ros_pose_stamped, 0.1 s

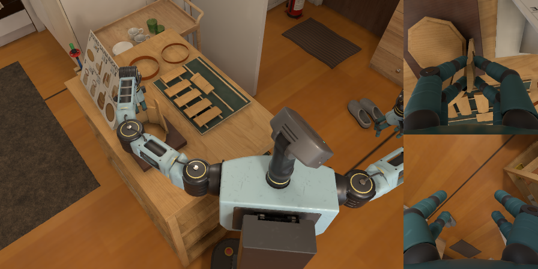R 508 -525 100, -2 1 -100, -1 100 1, 68, tips 19 -42 131, 19 42 131, -19 42 131, -19 -42 131. L 514 561 163, 4 2 -100, 84 55 4, 4, tips 19 10 131, 19 -10 131, -19 -10 131, -19 10 131. Base. Camera -400 128 1328, 56 10 -82, 10 -99 -5
right_pose: {position: {x: 0.5081, y: -0.5254, z: 0.1001}, orientation: {x: 0.004, y: -1.000, z: -0.006, w: 0.011}}
right_gripper: {position: 0.0681}
right_thumb: {thumb_x: 0.0187, thumb_y: -0.0422, thumb_z: 0.1311}
right_index: {index_x: 0.0186, index_y: 0.0422, index_z: 0.1312}
right_middle: {middle_x: -0.0186, middle_y: 0.0423, middle_z: 0.1309}
right_ring: {ring_x: -0.0186, ring_y: -0.0421, ring_z: 0.1310}
left_pose: {position: {x: 0.5143, y: 0.5610, z: 0.1627}, orientation: {x: 0.476, y: 0.879, z: 0.019, w: 0.010}}
left_gripper: {position: 0.0037}
left_thumb: {thumb_x: 0.0189, thumb_y: 0.0098, thumb_z: 0.1305}
left_index: {index_x: 0.0186, index_y: -0.0101, index_z: 0.1306}
left_middle: {middle_x: -0.0186, middle_y: -0.0100, middle_z: 0.1314}
left_ring: {ring_x: -0.0186, ring_y: 0.0100, ring_z: 0.1313}
base: {forward: 0.0000, left: 0.0000, turn_left: 0.000}

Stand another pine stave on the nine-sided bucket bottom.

right_gripper: {position: 0.0685}
right_thumb: {thumb_x: 0.0187, thumb_y: -0.0423, thumb_z: 0.1311}
right_index: {index_x: 0.0186, index_y: 0.0424, index_z: 0.1312}
right_middle: {middle_x: -0.0186, middle_y: 0.0420, middle_z: 0.1309}
right_ring: {ring_x: -0.0186, ring_y: -0.0428, ring_z: 0.1309}
left_pose: {position: {x: 0.5104, y: 0.5597, z: 0.1546}, orientation: {x: 0.480, y: 0.877, z: 0.013, w: 0.011}}
left_gripper: {position: 0.0000}
left_thumb: {thumb_x: 0.0188, thumb_y: -0.0046, thumb_z: 0.1242}
left_index: {index_x: 0.0186, index_y: 0.0126, index_z: 0.1178}
left_middle: {middle_x: -0.0186, middle_y: 0.0146, middle_z: 0.1175}
left_ring: {ring_x: -0.0186, ring_y: -0.0148, ring_z: 0.1175}
